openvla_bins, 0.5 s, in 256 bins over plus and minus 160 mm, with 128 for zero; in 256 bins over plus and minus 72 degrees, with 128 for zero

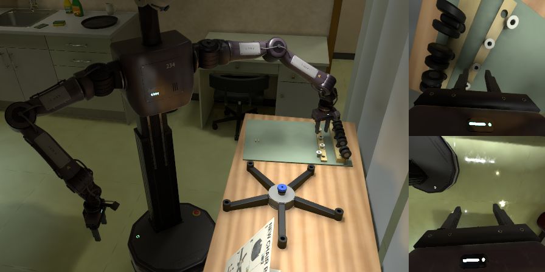R -410 372 1456, 4 82 58, -6 58 -81, 75. L 582 -28 1827, 4 82 57, -97 16 -17, 38. Base. Camera 1127, -4 -82 -58

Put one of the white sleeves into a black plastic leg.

128 128 128 128 128 128 174 130 147 140 129 128 128 88 128 128 128
